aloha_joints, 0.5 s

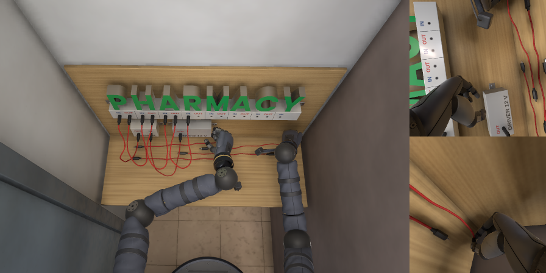R joints 38 13 -12 77 -9 -80 5, 673 -329 39, -4 -39 -92, 99 -11 0, 2, tips 14 33 124, 17 55 126, 6 45 63, -10 42 56, -22 42 51. L joints 60 5 -64 91 -7 -90 5, 646 3 192, 56 61 -56, -77 63 -10, 16, tips 15 -25 124, 15 -69 125, 7 -44 74, -10 -40 66, -22 -39 59. Torso joints 702. Base. Camera 190 21 1287, 39 1 -92, 2 -100 0
[1.053, 0.086, -1.125, 1.595, -0.116, -1.564, 0.079, 0.17, 0.015, -0.025, 0.124, 0.015, -0.069, 0.125, 0.007, -0.044, 0.074, -0.010, -0.040, 0.066, -0.022, -0.039, 0.059, 0.670, 0.232, -0.215, 1.349, -0.152, -1.396, 0.084, 0.02, 0.014, 0.033, 0.124, 0.017, 0.055, 0.126, 0.006, 0.045, 0.063, -0.010, 0.042, 0.056, -0.022, 0.042, 0.051, 0.702, 0.000, 0.000, 0.000]

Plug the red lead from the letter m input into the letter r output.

[1.002, -0.074, -1.275, 1.141, -0.229, -1.562, 0.409, 0.17, 0.015, -0.025, 0.124, 0.015, -0.069, 0.125, 0.007, -0.044, 0.074, -0.010, -0.040, 0.065, -0.021, -0.040, 0.059, 0.670, 0.231, -0.216, 1.347, -0.154, -1.395, 0.084, 0.00, 0.016, 0.043, 0.121, 0.018, 0.045, 0.123, 0.006, 0.045, 0.063, -0.011, 0.042, 0.056, -0.021, 0.042, 0.051, 0.702, 0.000, 0.000, 0.000]
